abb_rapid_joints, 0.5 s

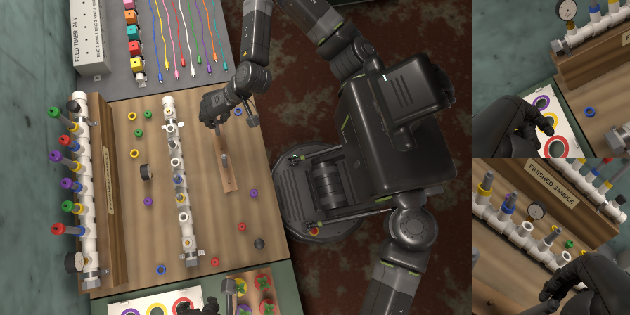R joints 127 53 -109 132 67 -75 82, 451 -174 110, 0 0 -100, 100 0 0, 10, tips 15 33 125, 24 58 126, 7 59 125, -10 40 66, -21 39 59. L joints 83 59 -48 98 74 -80 37, 575 303 163, 0 -24 -97, -100 0 0, 26, tips 15 -19 124, 15 -76 125, 6 -44 74, -10 -41 66, -21 -40 59. Torso joints 180. Base. Camera 464 193 991, -6 -27 -96, -98 19 0
T_ROB_R: MoveAbsJ [127.2,53.4,-108.9,132.0,67.4,-74.5,82.5], vmax, fine, tool0;
T_ROB_R: g_MoveTo 10.3;
T_ROB_R: Set_thumb [14.6,33.5,124.9];
T_ROB_R: Set_index [24.3,58.0,125.9];
T_ROB_R: Set_middle [6.7,59.5,125.3];
T_ROB_R: Set_ring [-9.6,40.4,66.1];
T_ROB_R: Set_little [-21.1,39.0,59.3];
T_ROB_L: MoveAbsJ [82.5,59.2,-48.0,97.7,73.9,-80.0,37.0], vmax, fine, tool0;
T_ROB_L: g_MoveTo 26.1;
T_ROB_L: Set_thumb [15.0,-18.5,124.2];
T_ROB_L: Set_index [15.1,-75.6,125.3];
T_ROB_L: Set_middle [6.0,-43.6,74.2];
T_ROB_L: Set_ring [-9.7,-40.5,65.6];
T_ROB_L: Set_little [-21.4,-39.5,59.2];
Set_torso [179.9];
Set_base [0.0,0.0,0.0];

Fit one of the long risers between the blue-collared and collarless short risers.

T_ROB_R: MoveAbsJ [130.7,53.0,-107.8,130.6,72.0,-75.4,80.4], vmax, fine, tool0;
T_ROB_R: g_MoveTo 0.0;
T_ROB_R: Set_thumb [16.5,46.8,120.5];
T_ROB_R: Set_index [23.0,52.7,123.7];
T_ROB_R: Set_middle [6.1,55.2,123.3];
T_ROB_R: Set_ring [-9.6,40.4,63.1];
T_ROB_R: Set_little [-21.1,39.0,57.3];
T_ROB_L: g_MoveTo 26.0;
T_ROB_L: Set_thumb [15.2,-18.8,124.3];
T_ROB_L: Set_index [15.1,-75.5,125.3];
T_ROB_L: Set_middle [5.7,-43.9,74.1];
T_ROB_L: Set_ring [-9.7,-40.5,65.7];
T_ROB_L: Set_little [-21.2,-39.5,58.7];
